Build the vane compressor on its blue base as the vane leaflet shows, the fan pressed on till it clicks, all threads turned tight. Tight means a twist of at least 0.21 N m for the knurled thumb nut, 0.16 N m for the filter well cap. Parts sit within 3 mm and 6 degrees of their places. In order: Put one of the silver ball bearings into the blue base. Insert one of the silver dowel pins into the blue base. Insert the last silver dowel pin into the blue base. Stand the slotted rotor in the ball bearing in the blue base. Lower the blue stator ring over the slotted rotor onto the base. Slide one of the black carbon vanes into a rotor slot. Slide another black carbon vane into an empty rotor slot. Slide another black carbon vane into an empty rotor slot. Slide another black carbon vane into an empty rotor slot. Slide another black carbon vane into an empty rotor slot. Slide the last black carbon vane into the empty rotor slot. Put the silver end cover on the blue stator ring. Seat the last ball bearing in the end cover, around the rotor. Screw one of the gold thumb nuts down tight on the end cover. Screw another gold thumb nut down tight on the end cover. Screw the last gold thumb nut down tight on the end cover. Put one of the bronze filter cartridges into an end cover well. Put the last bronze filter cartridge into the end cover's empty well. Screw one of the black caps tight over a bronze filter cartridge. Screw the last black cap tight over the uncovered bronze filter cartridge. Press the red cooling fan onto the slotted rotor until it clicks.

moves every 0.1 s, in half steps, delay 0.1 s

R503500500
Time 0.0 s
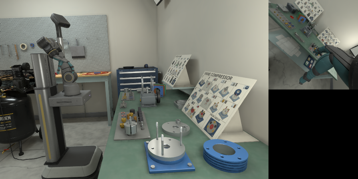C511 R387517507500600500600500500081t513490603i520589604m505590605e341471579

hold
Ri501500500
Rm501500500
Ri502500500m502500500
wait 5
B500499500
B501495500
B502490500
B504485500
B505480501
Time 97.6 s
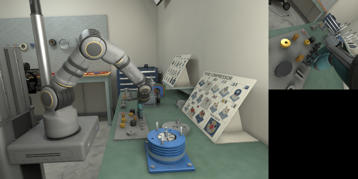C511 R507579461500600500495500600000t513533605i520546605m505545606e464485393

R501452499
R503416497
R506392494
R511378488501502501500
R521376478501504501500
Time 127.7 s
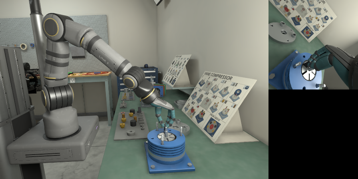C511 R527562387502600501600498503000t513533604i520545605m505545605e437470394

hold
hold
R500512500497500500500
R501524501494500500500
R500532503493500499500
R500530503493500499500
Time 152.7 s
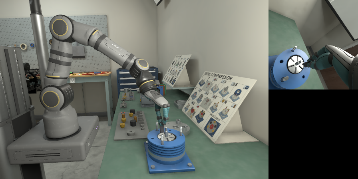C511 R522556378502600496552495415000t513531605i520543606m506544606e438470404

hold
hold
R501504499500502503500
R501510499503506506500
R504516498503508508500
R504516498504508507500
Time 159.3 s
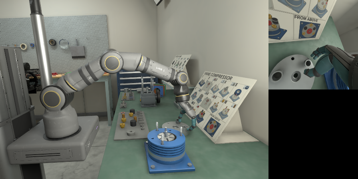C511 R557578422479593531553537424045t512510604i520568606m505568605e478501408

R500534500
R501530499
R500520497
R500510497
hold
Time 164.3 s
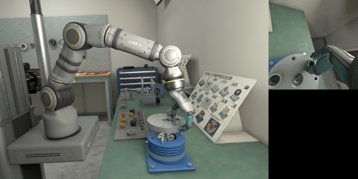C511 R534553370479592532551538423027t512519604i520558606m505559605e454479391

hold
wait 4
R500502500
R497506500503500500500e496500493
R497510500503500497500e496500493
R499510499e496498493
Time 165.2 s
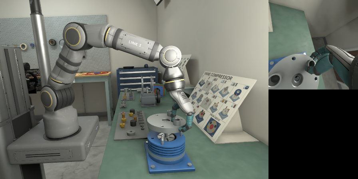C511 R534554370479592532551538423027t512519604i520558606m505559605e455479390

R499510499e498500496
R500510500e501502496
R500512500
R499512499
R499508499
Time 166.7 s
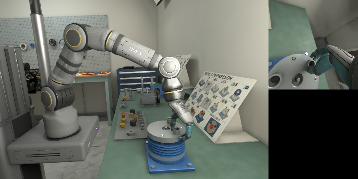C511 R534562370480593532552538423027t512519604i521558606m505559605e456480389

hold
hold
hold
R500502500500500500500t501517495i498490497m500491497
Rt500506499i499496499m500497499
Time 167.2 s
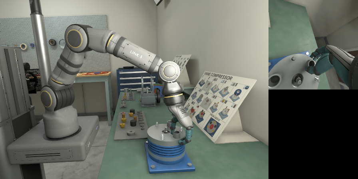C511 R534564370480593532552538423027t512519604i521558606m505559605e457481389

Rt500499500i500501500m500501500
Rt500499500i500502500m500502500
Rt500499500i500502500m500503500
Rt500498500i500502500m500503500
Rt500495500i500507500m500506500
Rt500495500
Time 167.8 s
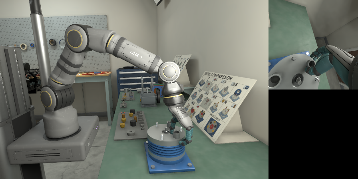C511 R534565370481593532552537423033t512516604i521561606m505562605e457481389

Rt500497500i500504500m500503500
hold
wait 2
R500470500
R499440504500496500500
R501416531499484499500
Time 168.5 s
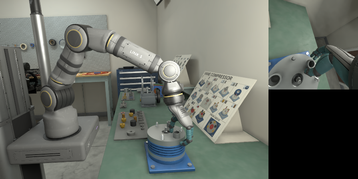C511 R534563370480593532552538423041t512512604i521566606m505566605e456481389

R499416565497470497500t501502500i499498499m500499500
R501438603494454494500t501506500i499497500m500498500
R500466627494442494500t501502500i500499500m500499500
R499488643493436493500
R499496646493434493500
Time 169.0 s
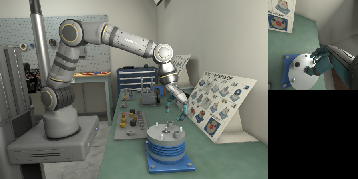C511 R534550384477594525569534436036t513515604i520564605m505565605e450475394

R498498647494432492500t500499500
R497498646497432492500
R497498646498432490500
R497500646498434490500
R497500646498434490500e512506511
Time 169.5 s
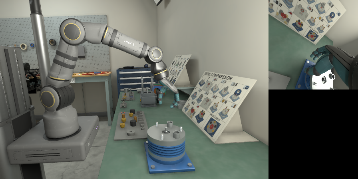C511 R533549417474596507594526479038t513514604i520565606m505565605e447473400

R497500646500432492500
R492498644501432490500
R484498645504430490500
R472498642505428489500
R460500638505426489500
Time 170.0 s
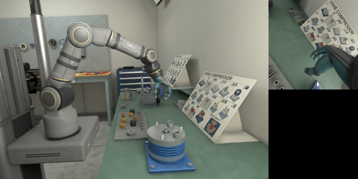C511 R532550447481598495594520527038t513514604i520565606m505565605e450475403

R447500631507424490500
R431500625507424490500
R415500612508424491500
R402498600510426493500
R389498585511430494500
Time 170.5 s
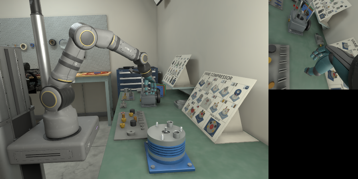C511 R519550474492599491567512573038t513514604i520565606m505565605e453476405

R379498572510432496500e495496479
R373500564510434496500e498498476
R371504557508436497500e505504477
R378524553510442498500
R391550545508448500500
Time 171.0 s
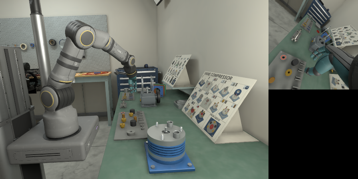C511 R494550489500600496526504597038t513514604i520565606m505565605e452476402

R415576535507460501500
R440594523504470501500
R465604514
R480608506501490501500
R490600502
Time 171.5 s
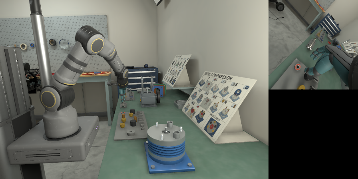C511 R479567495500600499502501600038t513514604i520565606m505565605e460481403

R496584499
R499554499
R501526499
hold
hold
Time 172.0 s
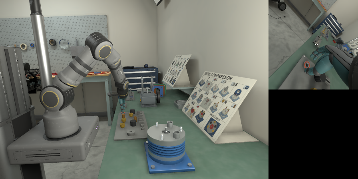C511 R478581496500600500500500600038t513514604i520565606m505565605e466486409

hold
hold
hold
R503498497
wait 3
R500510497501500499500
R500522497
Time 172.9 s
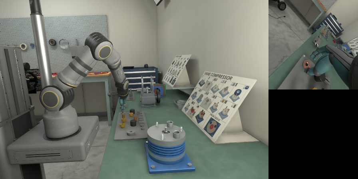C511 R478581495500600500500500600038t513514604i520565606m505565605e466486409

R500530497
R501528499
R501520499
hold
hold
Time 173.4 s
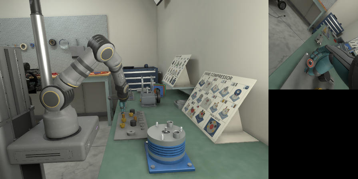C511 R478586495500600500500500600038t513514604i520564605m505565605e468488410

hold
Rt500505500i500495500m500496500
hold
Rm500496500
Rt500505500i499494500m500496500
Ri499494500m500496500
Rt500505500i500494500m500496501
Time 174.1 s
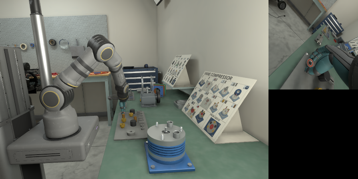C511 R478586495501600500500500600031t513517605i520561606m505560605e468488411

Rt500505500i500493500m500496501
R500504497t500505500i500493499m500495500
Rt500501500i500497500m500494500
Rt500502499i499496499m500498499
Rt500507499i499495499m500498499
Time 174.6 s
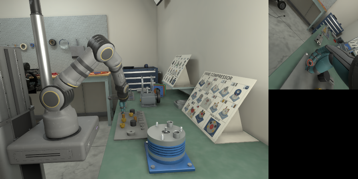C511 R478586496501600501500499600023t513520605i521556606m505555606e468488411

Rt501511497i499494498m500497498
Rt501511498
Rm500496499
Rm500496499
hold
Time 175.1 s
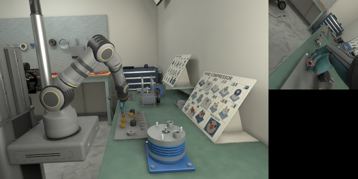C511 R478586496501600500500500600022t513520604i520555606m505555605e468488411

hold
R500478497
R503450497
R511412491500504500500
R521388484500506500500
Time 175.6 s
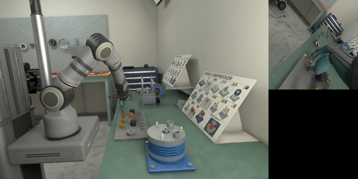C511 R479581495500600500500500600022t513520605i520555606m505555605e467487409

R539382471500512500500
R558388459500516500500
R579406446500524500500
R593426437501528501500
R604448428501532501500
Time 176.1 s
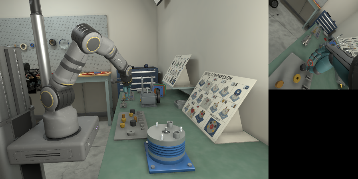C511 R489559488501600500511500599022t513520605i520555606m505555606e458480398

R608466424500534500500
R614480421500534500500
R613490419500536500500
R610496414500536500500
R604498405500538500500
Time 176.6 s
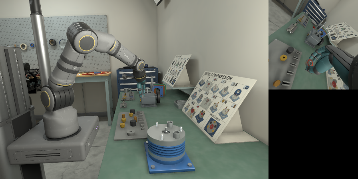C511 R509553474501600501532499595022t513520605i520555606m505555606e456480392

R594498396499540499500
R585500388499542499500
R569498381499542499500
R556500374500542500500
R541500367500542500500t502510498
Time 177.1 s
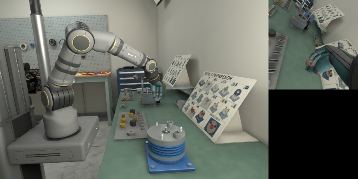C511 R530553451501600500560499580022t513520605i520555606m505555606e455480388

R526500365500540500500
R512500362500540500500
R499500361499538501500e447484474
R488500362499538501500e444484477
R481500363497536500500
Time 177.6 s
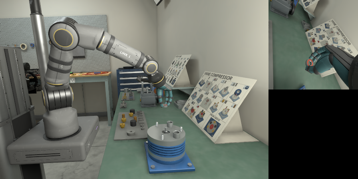C511 R534553422501600500581499559022t513520605i520555606m505554605e446477382

R478498363499536499500
R475498363500536500500
R477498362500536500500
R477502368499534501500
R483514396499526501500
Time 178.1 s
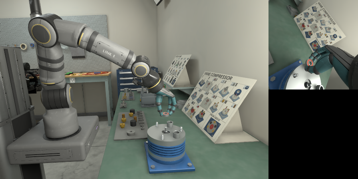C511 R529553394501600500593499536022t513520605i520555606m505554605e435475379

R487526427499518501500
R493524463
hold
R500504497500502500500
hold
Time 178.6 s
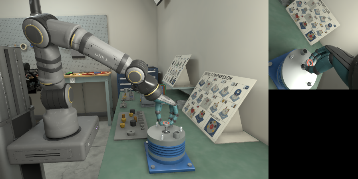C511 R527557382501600500596500526022t513520605i520555606m505554605e432475376

hold
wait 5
R500506500499500499500
R500510500497500500500
R500514500
R501514499
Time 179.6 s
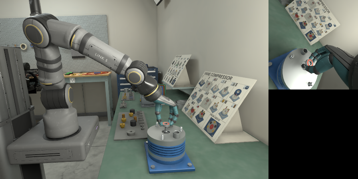C511 R527557382501600499597499526022t513520605i520555606m505554605e432475376

R501518499
R500524500
R500524500
R500522500
hold
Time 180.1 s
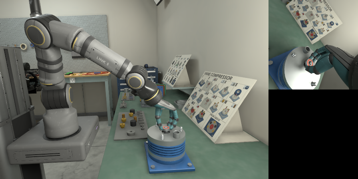C511 R527561382501600498597500526022t513520605i520555606m505554605e434476375

hold
R500502500
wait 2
Rt501505499i500497499m500498499
Rt500499500i500499500m500499500
Ri500501500m500501500
Rt500498500i500502500m500502500
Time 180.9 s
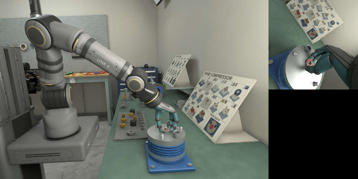C511 R527563382501600498597500526022t513520605i521555605m505555605e435477375

Rt500498500i500503500m500503500
Rt500497500i500504500m500503500
Rt500496500i500505500m500503500
Rt501496500
Rt501496500i500504500
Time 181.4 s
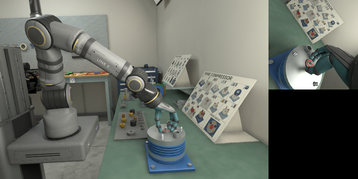C511 R527563382501600498597500526028t513517605i521558605m505558606e435477375

Rm500501500
R501498499m500501500
R500494500
R500490500501500501500t499507500i499496500m500495500
R500488500t499513500i499490500
